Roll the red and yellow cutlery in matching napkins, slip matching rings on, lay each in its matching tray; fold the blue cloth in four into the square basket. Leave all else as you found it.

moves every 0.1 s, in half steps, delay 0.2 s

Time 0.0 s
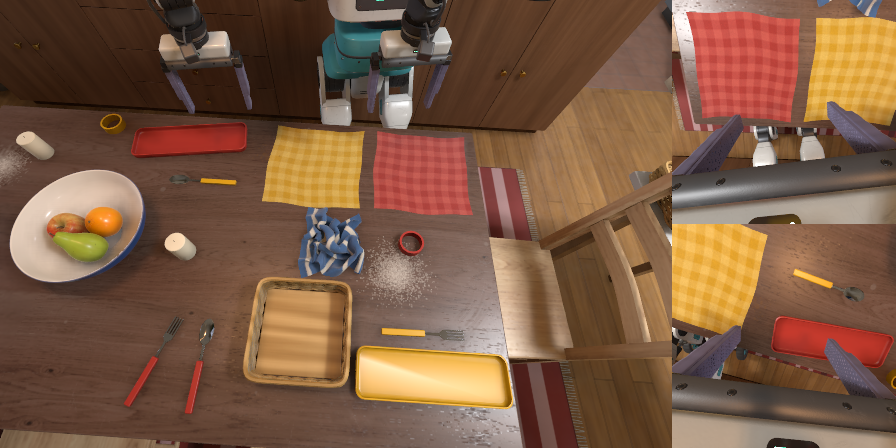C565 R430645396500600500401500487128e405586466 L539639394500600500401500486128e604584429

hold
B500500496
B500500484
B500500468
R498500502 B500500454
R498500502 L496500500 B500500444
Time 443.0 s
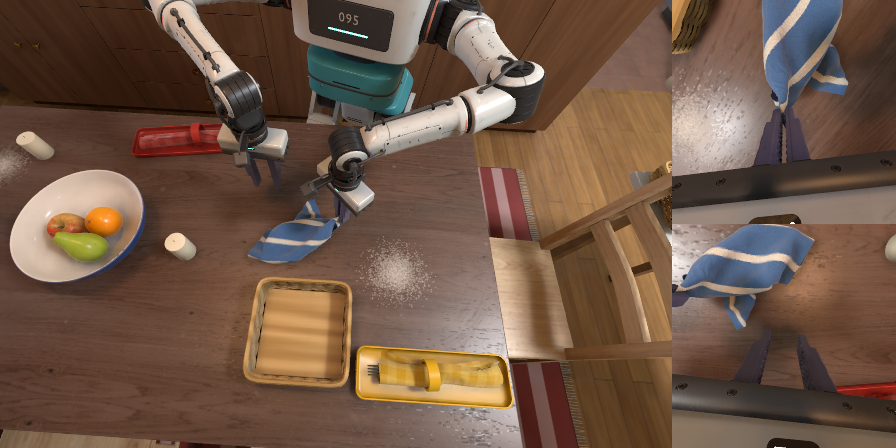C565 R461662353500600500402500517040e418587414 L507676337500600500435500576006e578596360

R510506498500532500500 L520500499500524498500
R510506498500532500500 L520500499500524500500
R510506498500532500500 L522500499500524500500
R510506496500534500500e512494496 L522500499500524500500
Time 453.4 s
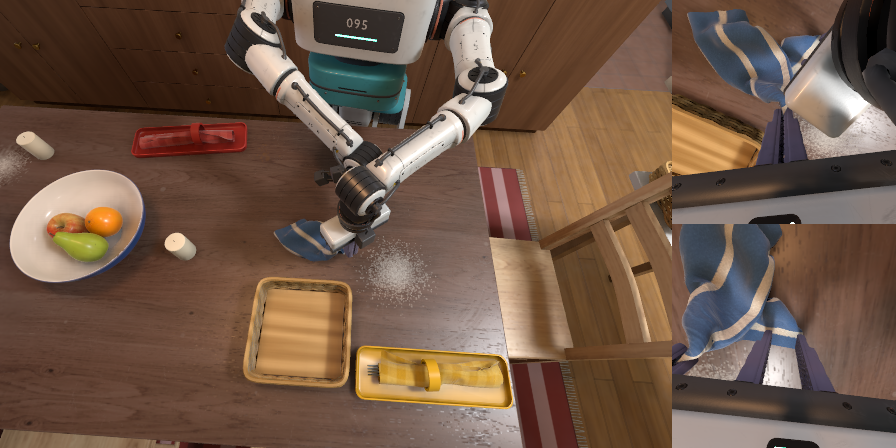C565 R515688339500600500522500598036e462596387 L511671313500600500584500554003e566603364

hold
R500504500500500500497
hold
R500504500500500500497
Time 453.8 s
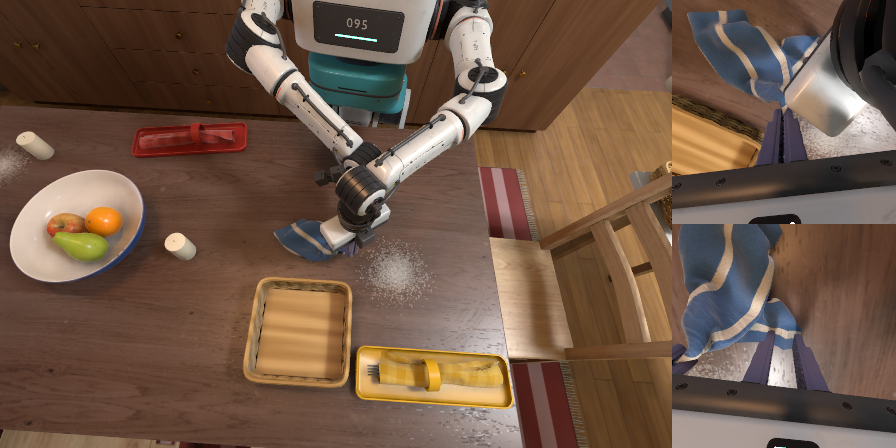C565 R515688339500600500522500598024e462596387 L511671313500600500584500554003e566603364

hold
R500504500500500500497
hold
R500504500500500500496
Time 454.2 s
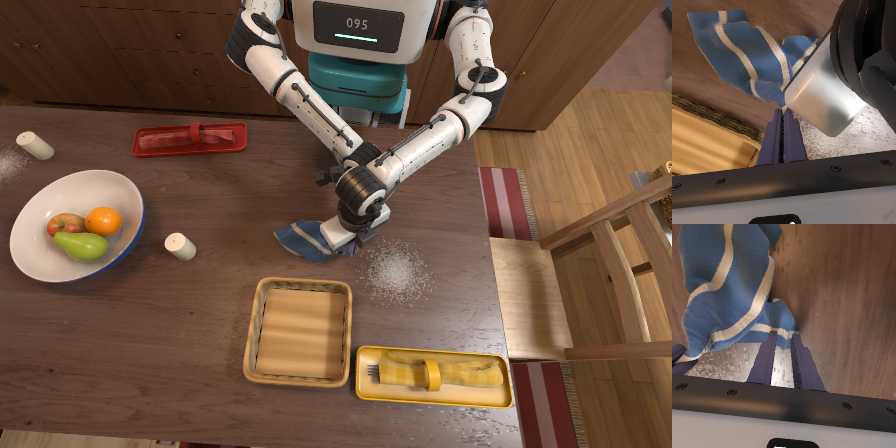C565 R515688339500600500522500598019e462596387 L511671313500600500584500554003e566603364

hold
R500504502500500500497
hold
R500504500
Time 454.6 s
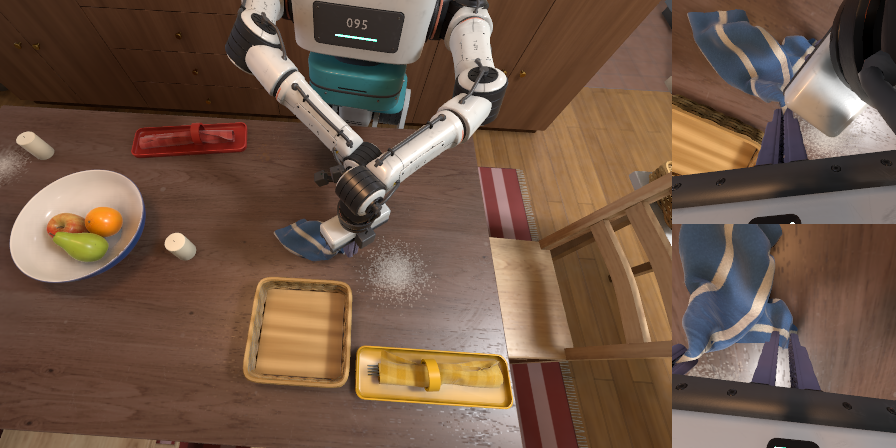C565 R515688339500600500522500597012e462596387 L511671313500600500584500554003e566603364

R500504500500498500494
R500504500500498500494
R500504500500500500495
hold
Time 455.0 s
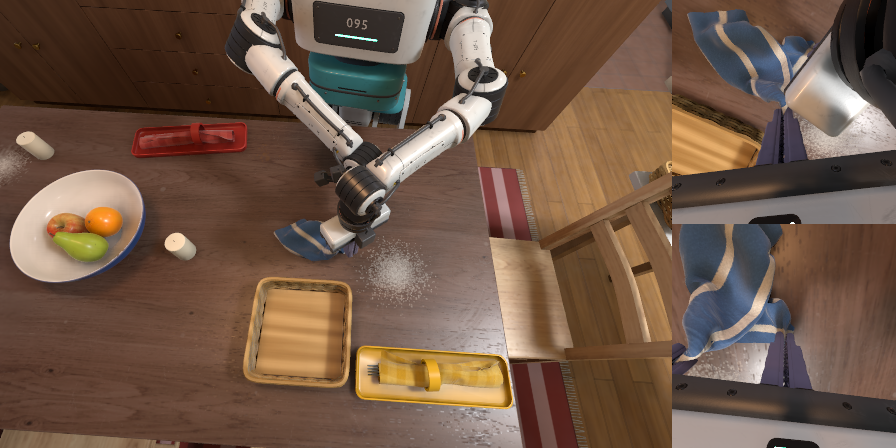C565 R515688339500600500521500598003e462596387 L511671313500600500584500554003e566603364

hold
hold
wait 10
R498498502500496500500 L500498500
R496490506500492500500 L500492500500498500500
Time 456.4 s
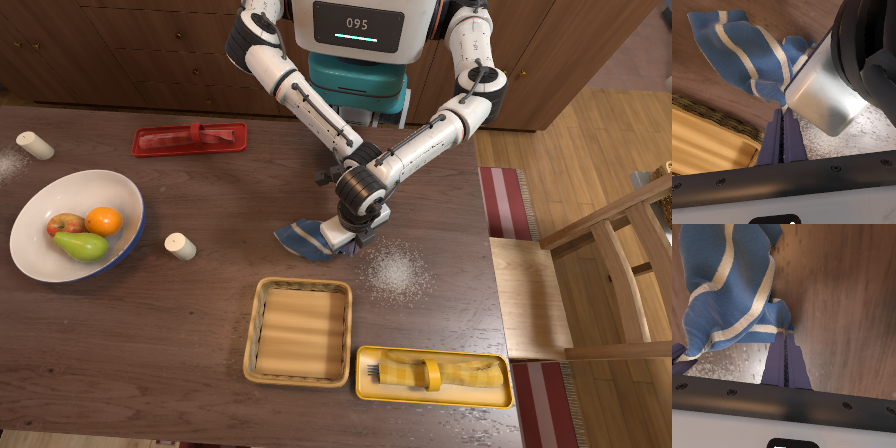C565 R515688339500600500522500598002e462596387 L511671313500600500584500554003e566603364

R494476512500484500500 L502486500500494500500
R491466516500478500500 L504480500500492500500
R489466518500474500500 L504478502500490500500
R487468520502470500500 L502480502500490502500
